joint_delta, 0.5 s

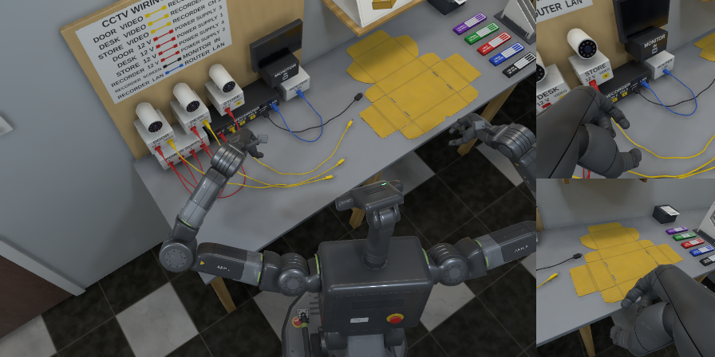R joints 152 76 -85 112 -78 87 -114, 462 -296 1056, 12 46 -88, 97 -25 0, 14, tips 15 26 125, 15 67 125, 6 43 74, -10 40 66, -21 39 60. L joints 153 76 -87 112 -78 86 -115, 465 296 1056, 11 -46 -88, -97 -24 0, 17, tips 15 -25 124, 15 -70 125, 6 -43 74, -10 -40 66, -21 -39 59. Torso joints 102. Base. Camera -243 272 2246, 45 0 -89, -6 -100 -3

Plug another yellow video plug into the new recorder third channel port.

R499500500500500500500500t500499500i500499500m500500500r500500500l500500500 L442495522579449453616497t500499500i500501500m500500500r500500500l500500500 B500500500
